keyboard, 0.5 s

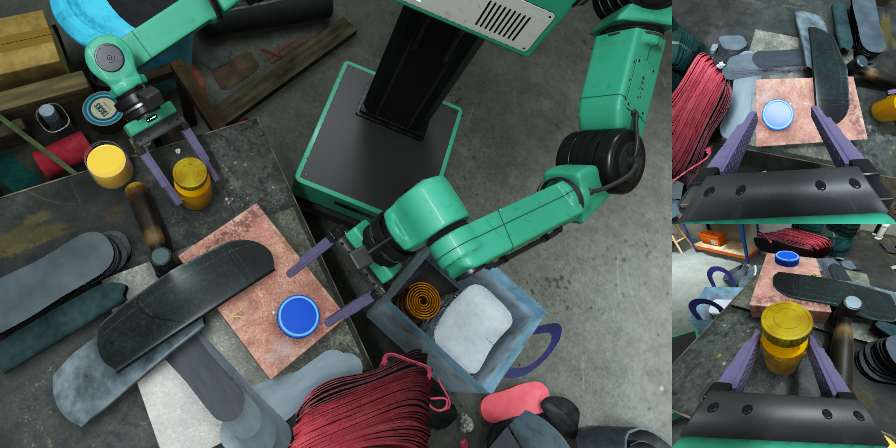R -107 778 319, 55 50 -66, -77 1 -64, 62. L 89 692 125, -52 78 -33, -64 -11 76, 79. Camera 832, 16 93 32, 98 -17 0

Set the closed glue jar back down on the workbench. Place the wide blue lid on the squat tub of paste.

R> a1 f2 z18 L> f1 s5 i2 q3 j1
